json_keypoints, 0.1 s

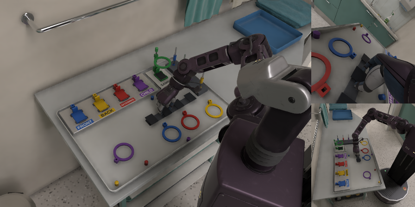R 342 -385 783, 1 1 -100, 50 87 2, 21, tips 12 15 105, 12 61 105, 5 37 60, -8 34 53, -18 33 48. Base. Camera 160 342 1684, 19 -63 -76, -93 -37 7
{"arm": {"points": [340.9, -386.5, 902.5, 332.2, -402.5, 782.2, 352.7, -367.1, 782.9], "thumb": [12.4, 15.4, 104.6], "index": [12.5, 61.3, 105.1], "middle": [5.1, 36.6, 59.9], "ring": [-8.2, 34.2, 53.4], "little": [-17.5, 33.4, 48.4]}, "base": [0.0, 0.0, 0.000]}

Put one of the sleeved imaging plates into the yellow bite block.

{"arm": {"points": [341.3, -386.6, 907.0, 333.5, -401.2, 786.7, 352.3, -368.7, 787.4], "thumb": [12.5, 17.6, 104.4], "index": [12.6, 58.9, 104.7], "middle": [5.0, 36.6, 59.8], "ring": [-8.3, 34.2, 53.1], "little": [-17.2, 33.5, 48.4]}, "base": [-0.1, 0.1, 0.000]}
